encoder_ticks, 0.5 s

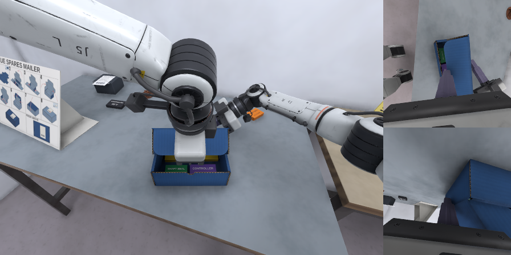R joints 78 21 -91 47 -38 68 -89, 581 -7 870, -12 81 -58, -99 -15 0, 0. L joints 130 10 -114 111 -76 64 4, 414 2 966, 32 0 -95, 95 0 32, 0. Torso joints 315. Base. Head 0 42. Camera 154 0 1291, 74 0 -67, 0 -100 0
2939,2281,1011,2581,1616,2827,1034,0,3523,2157,749,3315,1180,2782,2095,0,315,0,0,2048,2047,2526

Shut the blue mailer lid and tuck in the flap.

2938,2278,1011,2579,1617,2833,1031,0,3532,2172,777,3268,1256,2825,2019,0,315,0,0,2048,2046,2526
